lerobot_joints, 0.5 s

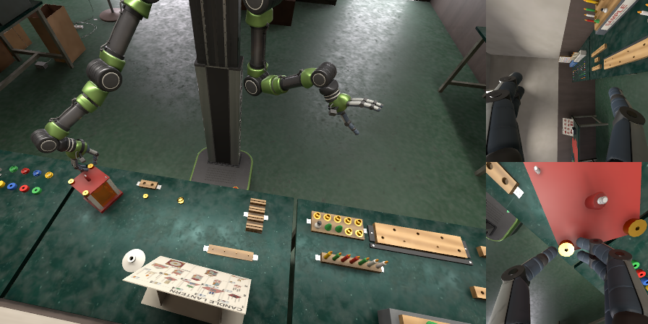R joints 35 40 33 3 -112 4, 512 -511 187, 2 0 -100, 78 -63 2, 29, tips 0 -24 145, 12 22 147, -12 23 147. L joints 60 -5 132 0 -85 0, 340 663 512, 49 86 -14, -8 -12 -99, 126, tips 0 75 145, 12 -74 147, -12 -74 147. Torso joints 832. Base. Camera 1081 280 1176, -58 -6 -81, -14 99 3
{"right_j1.pos": 34.8, "right_j2.pos": 39.8, "right_j3.pos": 32.9, "right_j4.pos": 3.3, "right_j5.pos": -111.5, "right_j6.pos": 3.8, "right_grip.pos": 23, "right_thumb_x.pos": 0.0, "right_thumb_y.pos": -23.5, "right_thumb_z.pos": 145.3, "right_index_x.pos": 11.5, "right_index_y.pos": 22.4, "right_index_z.pos": 146.7, "right_middle_x.pos": -11.5, "right_middle_y.pos": 22.5, "right_middle_z.pos": 146.8, "left_j1.pos": 59.6, "left_j2.pos": -4.9, "left_j3.pos": 132.1, "left_j4.pos": -0.4, "left_j5.pos": -85.4, "left_j6.pos": 0.3, "left_grip.pos": 100, "left_thumb_x.pos": 0.0, "left_thumb_y.pos": 75.2, "left_thumb_z.pos": 145.4, "left_index_x.pos": 11.5, "left_index_y.pos": -74.1, "left_index_z.pos": 146.5, "left_middle_x.pos": -11.5, "left_middle_y.pos": -74.1, "left_middle_z.pos": 146.5, "t1.pos": 832.0, "forward.pos": 0.0, "left.pos": 0.0, "turn_left.pos": 0.0}

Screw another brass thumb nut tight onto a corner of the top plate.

{"right_j1.pos": 27.5, "right_j2.pos": 29.1, "right_j3.pos": 51.7, "right_j4.pos": -34.6, "right_j5.pos": -99.3, "right_j6.pos": -62.7, "right_grip.pos": 23, "right_thumb_x.pos": 0.0, "right_thumb_y.pos": -23.9, "right_thumb_z.pos": 145.2, "right_index_x.pos": 11.5, "right_index_y.pos": 22.5, "right_index_z.pos": 146.7, "right_middle_x.pos": -11.5, "right_middle_y.pos": 21.9, "right_middle_z.pos": 146.7, "left_j1.pos": 59.7, "left_j2.pos": -4.9, "left_j3.pos": 132.2, "left_j4.pos": -0.4, "left_j5.pos": -85.4, "left_j6.pos": 0.2, "left_grip.pos": 100, "left_thumb_x.pos": 0.0, "left_thumb_y.pos": 75.2, "left_thumb_z.pos": 145.4, "left_index_x.pos": 11.5, "left_index_y.pos": -74.1, "left_index_z.pos": 146.5, "left_middle_x.pos": -11.5, "left_middle_y.pos": -74.1, "left_middle_z.pos": 146.5, "t1.pos": 832.1, "forward.pos": 0.1, "left.pos": 0.0, "turn_left.pos": 0.0}
